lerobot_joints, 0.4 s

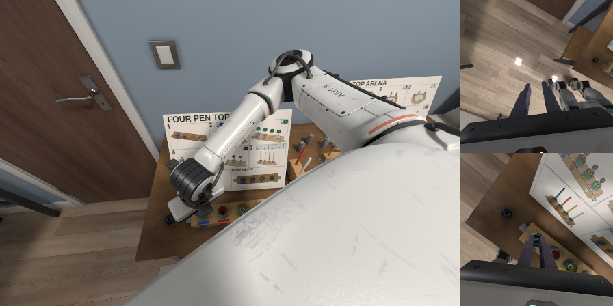R joints 88 23 -111 126 -113 75 -75, 326 -66 63, 15 0 -99, 3 -100 0, 16. L joints 125 84 -100 114 -75 111 -141, 340 410 308, 0 0 -100, 11 -99 0, 30. Torso joints 382. Base. Head -34 51. Camera 133 -43 566, 52 -36 -77, -56 -83 0
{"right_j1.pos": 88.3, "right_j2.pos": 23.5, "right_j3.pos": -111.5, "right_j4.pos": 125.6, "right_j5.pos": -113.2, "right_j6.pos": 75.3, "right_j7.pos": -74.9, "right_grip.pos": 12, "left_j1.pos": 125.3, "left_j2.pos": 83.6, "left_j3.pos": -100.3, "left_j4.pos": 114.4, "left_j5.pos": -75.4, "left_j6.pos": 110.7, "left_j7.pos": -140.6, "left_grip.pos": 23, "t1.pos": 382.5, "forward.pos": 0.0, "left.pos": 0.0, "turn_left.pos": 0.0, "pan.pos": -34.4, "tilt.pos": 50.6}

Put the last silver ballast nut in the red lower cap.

{"right_j1.pos": 88.7, "right_j2.pos": 23.6, "right_j3.pos": -111.1, "right_j4.pos": 125.9, "right_j5.pos": -112.5, "right_j6.pos": 75.6, "right_j7.pos": -74.9, "right_grip.pos": 23, "left_j1.pos": 125.3, "left_j2.pos": 83.6, "left_j3.pos": -100.3, "left_j4.pos": 114.4, "left_j5.pos": -75.4, "left_j6.pos": 110.7, "left_j7.pos": -140.6, "left_grip.pos": 23, "t1.pos": 382.6, "forward.pos": 0.0, "left.pos": 0.0, "turn_left.pos": 0.0, "pan.pos": -34.3, "tilt.pos": 50.6}
